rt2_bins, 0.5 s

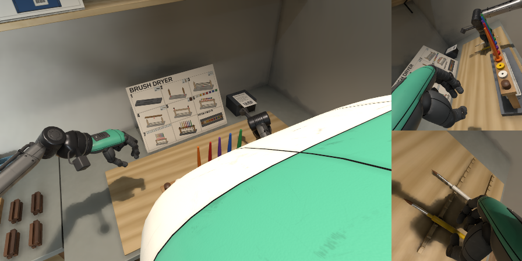R 527 -397 37, 1 23 -97, 1 -97 -23, 10, tips 18 29 106, 18 65 108, 6 44 74, -10 40 66, -21 39 59. L 554 98 250, 2 -27 -96, -35 90 -26, 22, tips 15 -28 124, 24 -65 125, 7 -65 125, -10 -40 66, -21 -39 60. Base. Camera 41 96 763, 69 -30 -66, -43 -90 -5

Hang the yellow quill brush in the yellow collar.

0 129 128 114 128 126 126 229 128 128 128 128 128 128 128 128 128 128 128 128 128 128 128 128 128 128 128 128 128 194 128 128 128 128 128 128 128 128 128 128 128 128 128 128 128 128 128 128
